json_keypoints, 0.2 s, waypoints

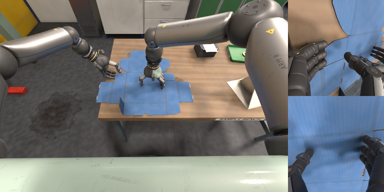R 575 -49 19, 1 0 -100, -1 -100 0, 100, tips 0 -59 145, 23 61 147, 0 59 146, -23 60 146. L 655 167 31, -1 -61 -79, -1 -79 61, 36, tips 0 26 145, 23 -26 147, 0 -27 146, -23 -27 147. Base. Head -1 58. Camera 120 2 609, 53 -1 -85, -1 -100 0
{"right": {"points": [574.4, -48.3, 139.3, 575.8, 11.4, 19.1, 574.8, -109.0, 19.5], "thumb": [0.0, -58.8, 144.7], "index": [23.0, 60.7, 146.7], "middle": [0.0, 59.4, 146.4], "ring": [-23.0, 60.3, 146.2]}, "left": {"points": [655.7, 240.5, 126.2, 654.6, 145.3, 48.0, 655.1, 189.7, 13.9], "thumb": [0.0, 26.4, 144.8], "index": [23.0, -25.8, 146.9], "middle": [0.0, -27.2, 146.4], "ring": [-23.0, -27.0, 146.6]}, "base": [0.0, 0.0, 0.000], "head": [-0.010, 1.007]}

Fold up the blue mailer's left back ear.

{"right": {"points": [574.9, -52.8, 124.7, 575.0, 0.9, 5.1, 574.2, -104.4, 4.2], "thumb": [0.0, -54.9, 145.8], "index": [23.0, 57.1, 147.7], "middle": [0.0, 57.0, 147.1], "ring": [-23.0, 57.1, 147.2]}, "left": {"points": [656.2, 233.8, 128.4, 654.6, 137.9, 51.0, 655.2, 182.0, 16.7], "thumb": [0.0, 27.1, 145.2], "index": [23.0, -24.7, 146.8], "middle": [0.0, -26.7, 146.9], "ring": [-23.0, -26.3, 147.0]}, "base": [-0.1, 0.1, 0.000]}
